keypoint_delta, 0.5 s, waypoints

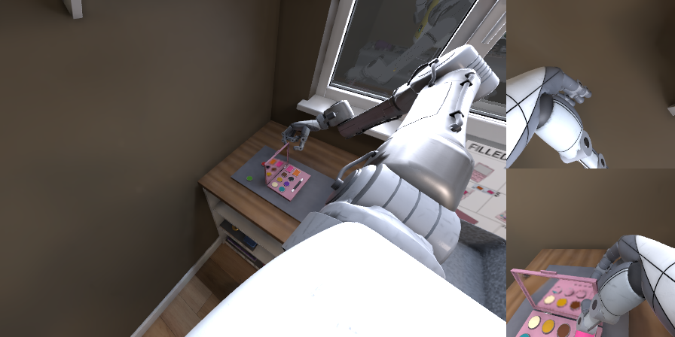R 157 525 588, -45 72 -53, -77 0 64, 15, tips 16 29 122, 17 74 124, 7 47 80, -11 44 71. L -582 153 -87, -34 23 91, 91 -18 38, 104, tips 9 10 133, 25 -112 135, 6 -113 135, -11 -113 131. Base. Head -44 48. Camera 1452, 0 75 66, 100 0 0

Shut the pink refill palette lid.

R549499453502509512509509506t500500501i500498499m499500500r500500499 L500500500500500500500500500 B500500500 E500500
